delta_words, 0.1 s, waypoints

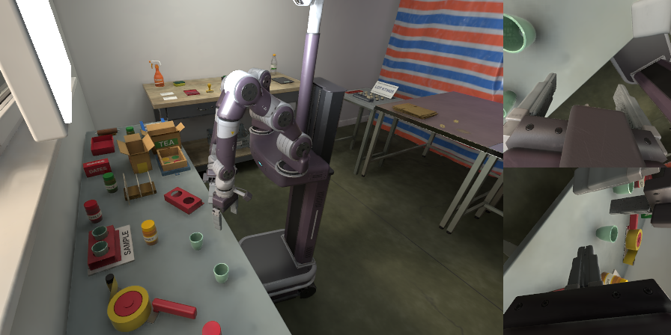R -147 682 820, -4 64 -77, -4 -77 -64, 0. L -82 695 736, 0 100 1, 51 -1 86, 94. Base. Camera 775, 1 53 85, 100 -2 0

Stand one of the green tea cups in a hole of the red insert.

R right 0 tipaway 0 open 40 L up 6 near 4 tipnear 1 cw 4 tipleft 1 close 22 B500500500
